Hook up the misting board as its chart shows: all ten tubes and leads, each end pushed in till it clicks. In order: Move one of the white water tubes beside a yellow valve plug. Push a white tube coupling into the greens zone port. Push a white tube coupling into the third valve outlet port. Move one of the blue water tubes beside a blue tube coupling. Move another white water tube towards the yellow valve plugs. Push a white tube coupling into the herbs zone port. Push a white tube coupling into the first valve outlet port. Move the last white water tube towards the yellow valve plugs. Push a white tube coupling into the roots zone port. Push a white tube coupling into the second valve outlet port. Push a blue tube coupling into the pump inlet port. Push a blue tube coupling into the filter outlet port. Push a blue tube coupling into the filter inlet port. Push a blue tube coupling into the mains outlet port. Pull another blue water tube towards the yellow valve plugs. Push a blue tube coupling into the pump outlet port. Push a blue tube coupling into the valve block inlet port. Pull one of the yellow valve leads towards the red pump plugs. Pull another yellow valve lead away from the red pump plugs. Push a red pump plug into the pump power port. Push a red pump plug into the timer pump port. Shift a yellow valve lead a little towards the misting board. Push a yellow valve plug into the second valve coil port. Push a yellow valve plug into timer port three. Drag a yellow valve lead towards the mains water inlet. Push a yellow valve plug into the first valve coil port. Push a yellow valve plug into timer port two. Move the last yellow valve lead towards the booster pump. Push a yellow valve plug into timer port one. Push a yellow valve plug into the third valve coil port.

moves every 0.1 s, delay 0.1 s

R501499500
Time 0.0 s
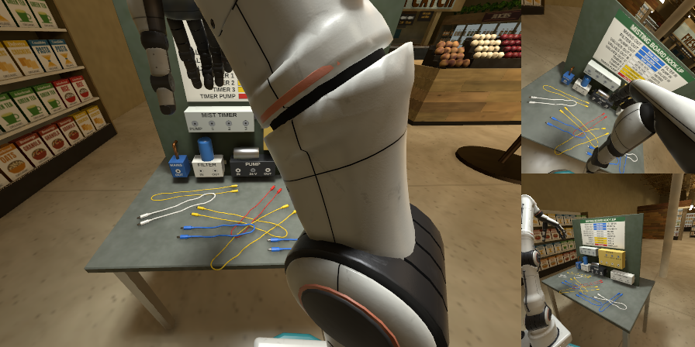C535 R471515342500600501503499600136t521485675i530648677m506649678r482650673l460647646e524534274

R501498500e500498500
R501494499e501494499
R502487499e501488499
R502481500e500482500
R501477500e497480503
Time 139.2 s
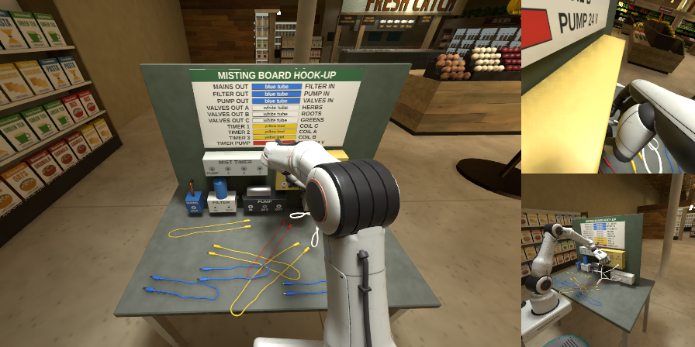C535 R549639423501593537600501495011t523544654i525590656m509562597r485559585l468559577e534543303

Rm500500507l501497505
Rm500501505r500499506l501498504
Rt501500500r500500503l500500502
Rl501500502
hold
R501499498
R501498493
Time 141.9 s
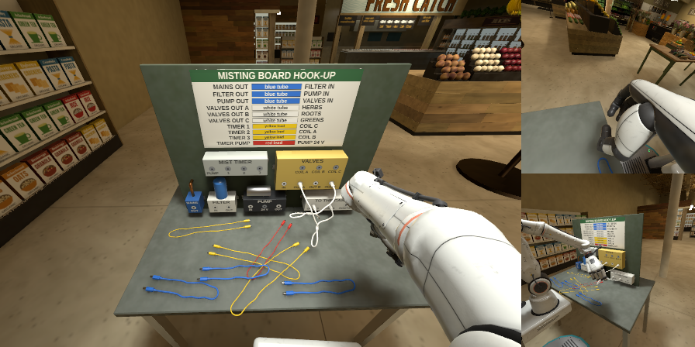C535 R612631339520593531580503439011t525544654i525590656m509562605r486557593l470555584e538532246

R542498459499514499500
R538498463498514499500
R533499468498513498500
R525500477499510498500
R517500485499507499500
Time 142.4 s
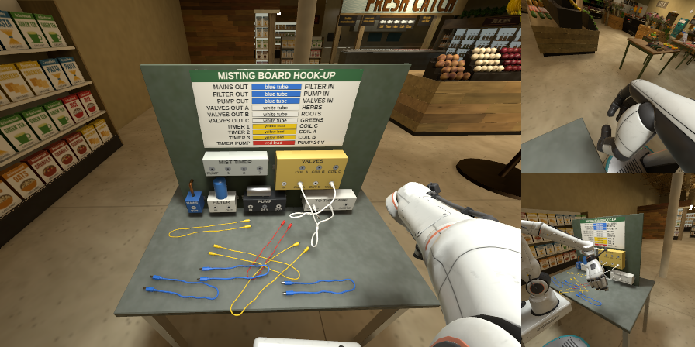C535 R632631320527593525564502423011t525544654i525590656m509562605r486557593l470555584e536532249

R509499493
R503499498
R500500500499501499500
R500500500
hold
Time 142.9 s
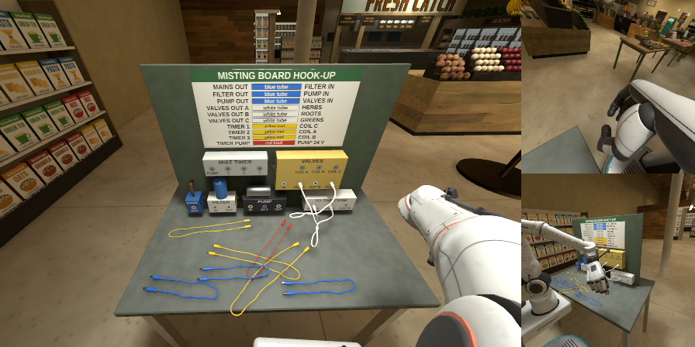C535 R635631317528593523560501420011t525544654i525590656m509562605r486557593l470555584e537532251

B499498502
B496495505
B493492509
B490488513
B488485517
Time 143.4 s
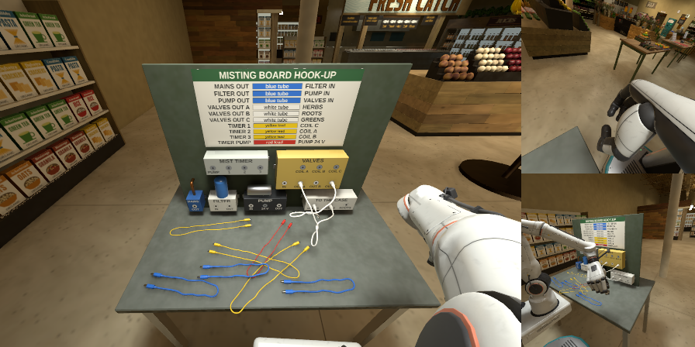C535 R636631317529593523560501420011t525544654i525590656m509562605r486557593l470555584e538532250

B485482520
B482478524
B480474527
B478471531
B475468535
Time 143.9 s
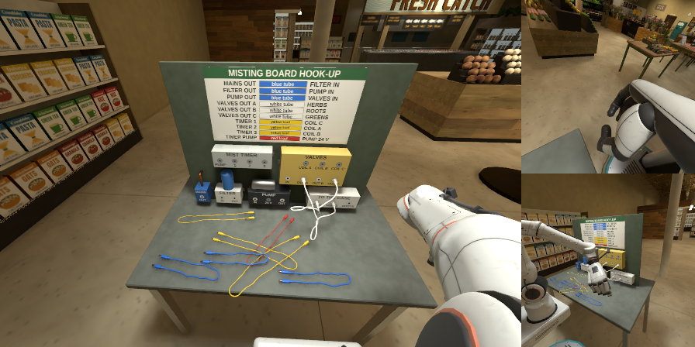C535 R636631317529593523560501420011t525544654i525590656m509562605r486557593l470555584e538532249

B473466537
B471463540
B469460544
B467457546
B465454548
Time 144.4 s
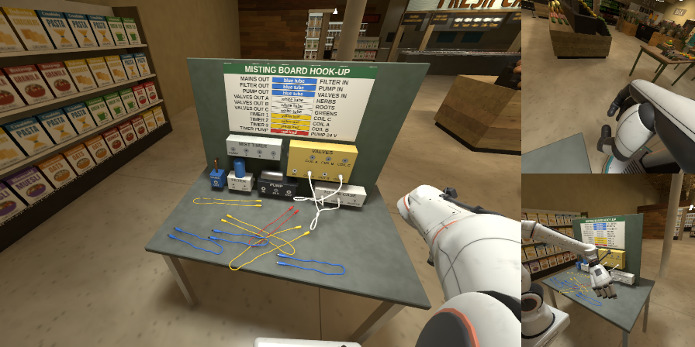C535 R636631317529593523560501420011t525544654i525590656m509562605r486557593l470555584e539532249

B464452551
B463450553
B461448555
B460446557
B459445559
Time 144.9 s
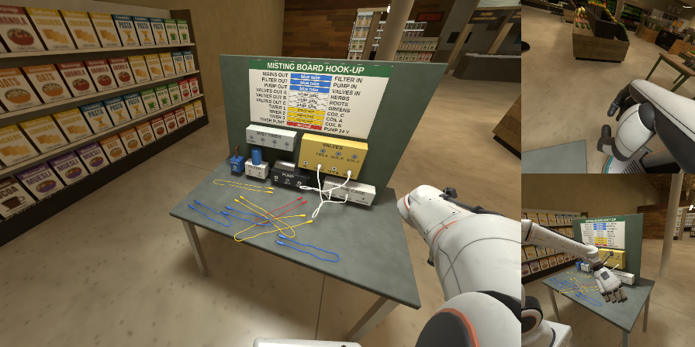C535 R636631317529593523560501420011t525544654i525590656m509562605r486557593l470555584e540532248

B458444560
B457443561
B456441563
B456440563
B455439564
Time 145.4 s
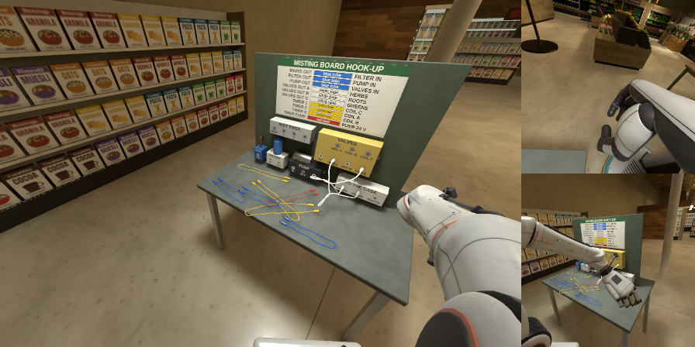C535 R636631317529593523560501420011t525544654i525590656m509562605r486557593l470555584e540532248

B455440564
B455439565
B456439564
B456440563
B456441563
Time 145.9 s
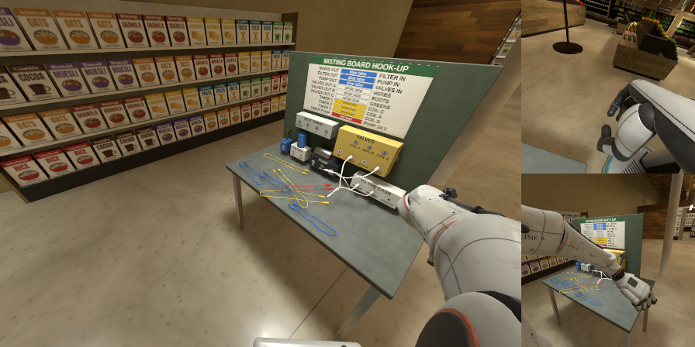C535 R635631317529593523560501420011t525544654i525590656m509562605r486557593l470555584e540532248

B456442563
B457442562
B458443560
B459445558
B460447556
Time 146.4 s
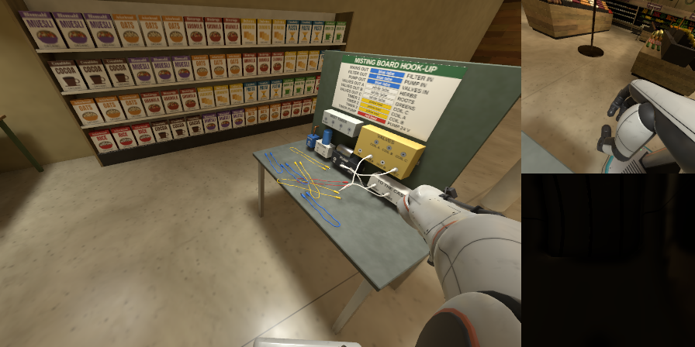C535 R635631317529593523560501420011t525544654i525590656m509562605r486557593l470555584e539532249

B461448556
B463451553
B464453551
B466455548
B468457545
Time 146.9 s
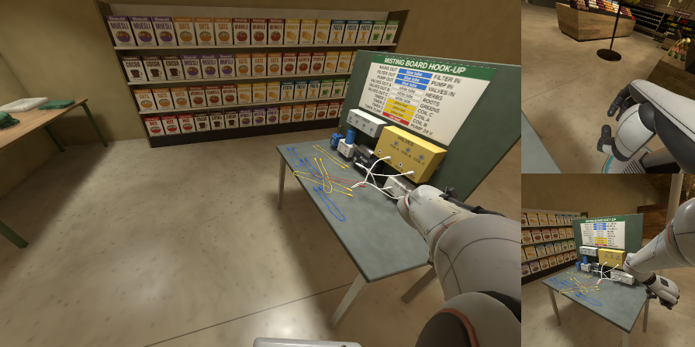C535 R635631317529593523560501420011t525544654i525590656m509562605r486557593l470555584e539532249

B470460542
B471464540
B473466538
B475469534
B478472530
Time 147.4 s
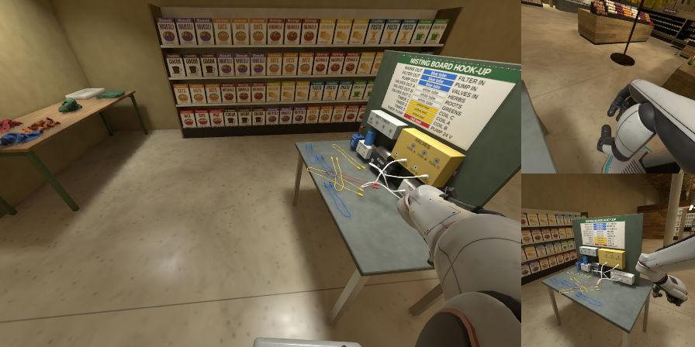C535 R635631317529593523560501420011t525544654i525590656m509562605r486557593l470555584e538532250

B481475527
B484479523
B486482519
B488486516
B491489512
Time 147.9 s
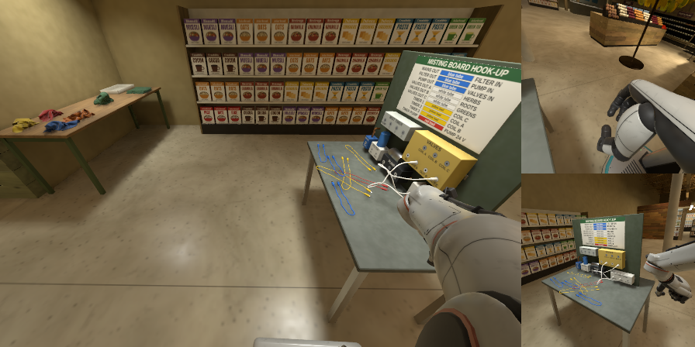C535 R635631317529593523560501420011t525544654i525590656m509562605r486557593l470555584e537532250

B494492508
B496496505
hold
hold
hold
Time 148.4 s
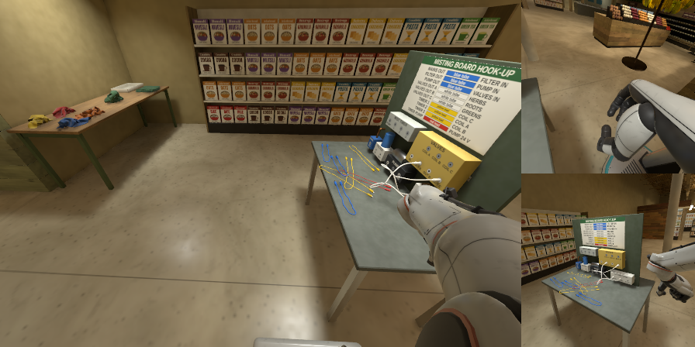C535 R635631317529593523560501420011t525544654i525590656m509562605r486557593l470555584e537532251

hold
hold
B500498501
B499495501
B498491502
B497487504
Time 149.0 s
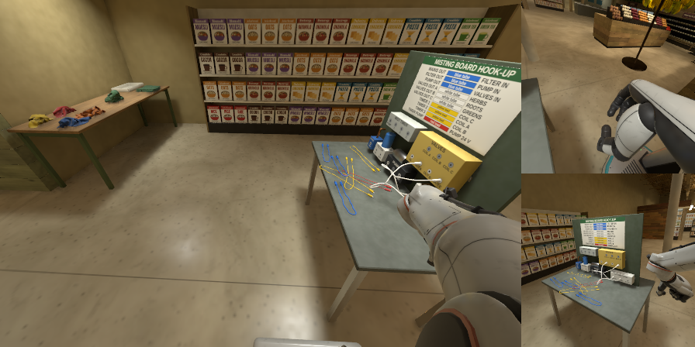C535 R636631317529593523560501420011t525544654i525590656m509562605r486557593l470555584e538532250

B496483505
B496479506
B495476507
B494472507
B493468508
